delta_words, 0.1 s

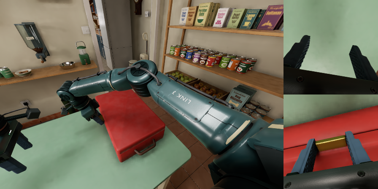R -216 419 374, 28 94 18, -52 -1 86, 50. L -373 353 160, 0 100 0, 50 0 -86, 70. Base. Head -26 35. Camera 521, 0 58 81, 100 0 0

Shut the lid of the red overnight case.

R down 4 near 2 cw 1 close 3 L right 0 B500500500 E501500
